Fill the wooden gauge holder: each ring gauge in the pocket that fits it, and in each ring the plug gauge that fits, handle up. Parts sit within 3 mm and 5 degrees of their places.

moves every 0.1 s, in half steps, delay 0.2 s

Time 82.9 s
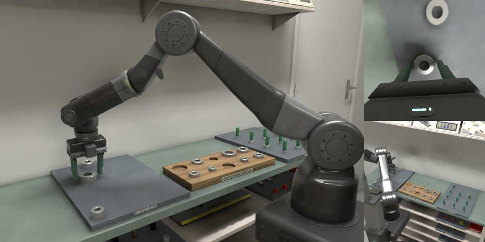C513 R422598474492599511582500558069e498490436

hold
hold
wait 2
R503488500
R506474502
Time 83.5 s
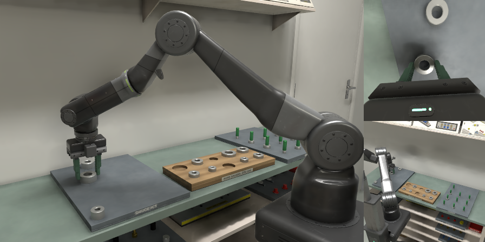C513 R422598474492599511582500558053e498490436

R517460504
R535456510
R563464518
R590480525
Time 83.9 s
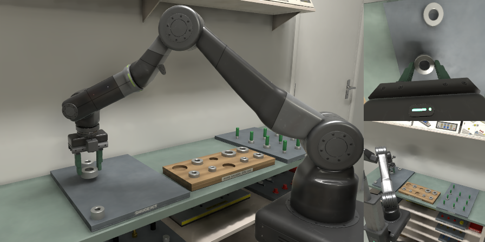C513 R426592475492599511582500558053e502484436

R605490528
R610494529
R610496531
R610496531
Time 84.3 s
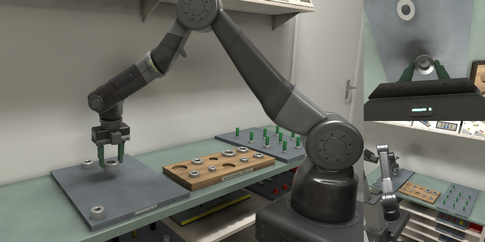C513 R446590481492599511582500558053e514473439

R611496530
R611496530
R611498530
R607498529
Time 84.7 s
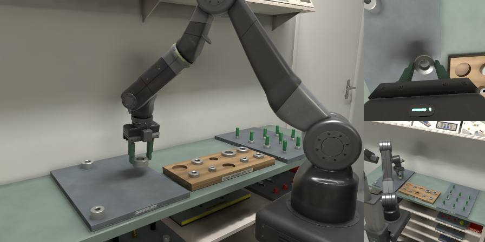C513 R469590487492599511582500558053e526464443

R599498526
R587500522
R568508519
R550514513
